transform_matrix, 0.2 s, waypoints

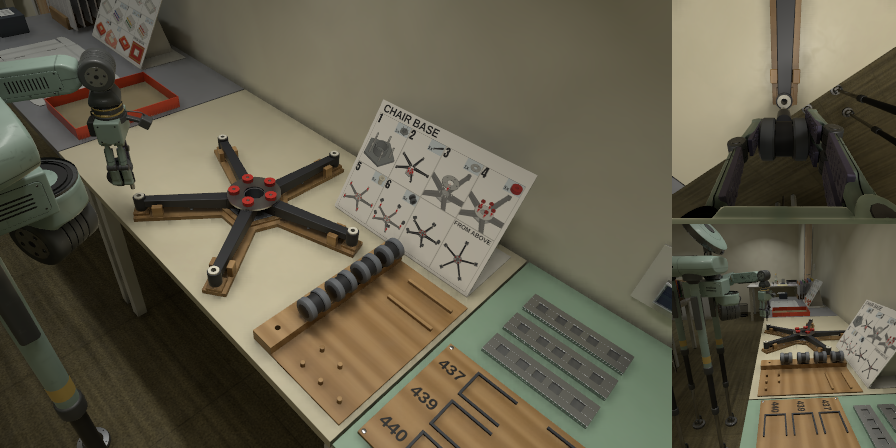R 434 174 137, 0 0 -100, -59 -80 0, 52. Base. Camera 94 -827 828, 55 51 -66, 71 -70 6
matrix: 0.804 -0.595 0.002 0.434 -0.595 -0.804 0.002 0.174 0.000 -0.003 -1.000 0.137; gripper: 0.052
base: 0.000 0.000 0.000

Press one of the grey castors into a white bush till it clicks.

matrix: 0.803 -0.596 0.002 0.436 -0.596 -0.803 0.002 0.172 0.000 -0.002 -1.000 0.137; gripper: 0.043
